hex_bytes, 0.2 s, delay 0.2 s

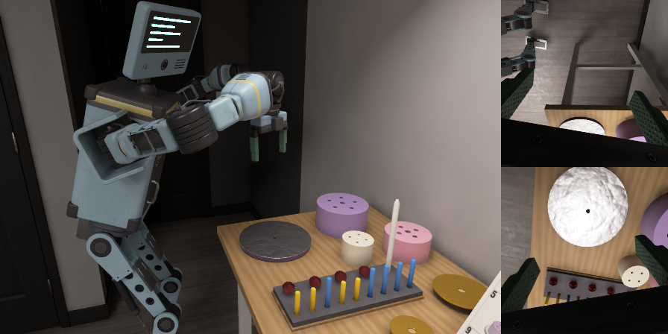R 55 305 1016, 2 100 1, 73 -2 68, 110. L -46 303 1538, 1 99 -16, 100 -1 5, 110. Base. Camera 1478, 0 33 95, 100 1 0

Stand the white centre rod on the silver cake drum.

8037FB7FC80080080000080080080080080080000082D64F85F
